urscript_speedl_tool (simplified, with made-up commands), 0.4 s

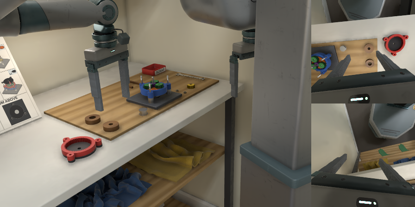R 295 454 1152, 0 100 0, -89 0 -45, 128. L -153 397 988, 0 100 1, -61 1 -79, 102. Base. Camera 486, -3 39 92, 100 7 0

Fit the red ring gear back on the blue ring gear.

right: speedl(in_tool([0.000, 0.001, 0.000, 0.00, 0.00, 0.00]), a=5)
right: rq_move(0)
left: speedl(in_tool([0.020, 0.249, 0.066, 0.01, -0.01, 0.07]), a=5)
left: rq_move(51)
set_base([0.000, 0.000, 0.000])
